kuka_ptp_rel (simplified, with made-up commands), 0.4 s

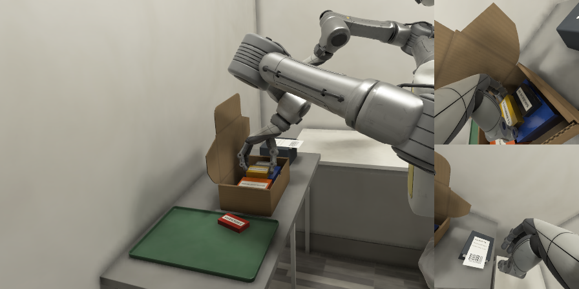R joints 33 99 -8 120 -99 81 -128, 530 -399 256, -1 -1 -100, 97 -25 -1, 24, tips 15 31 134, 25 71 135, 6 71 136, -11 71 131. L joints 113 9 -101 80 -102 86 -85, 594 -113 82, -4 34 -94, -99 -12 -1, 63, tips 12 -11 134, 25 -89 135, 7 -90 136, -11 -85 132. Torso joints 634. Base. Camera 153 867 565, 48 -81 -34, -87 -48 -9

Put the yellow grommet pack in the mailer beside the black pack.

R: GRIP(23.8)
L: GRIP(67.8)
L: SET_thumb({thumb_x 0.7, thumb_y 16.2, thumb_z 1.0})
L: SET_index({index_x 0.5, index_y -12.1, index_z 0.0})
L: SET_middle({middle_x 0.2, middle_y -7.9, middle_z 1.0})
L: SET_ring({ring_x 0.0, ring_y -3.2, ring_z 0.0})
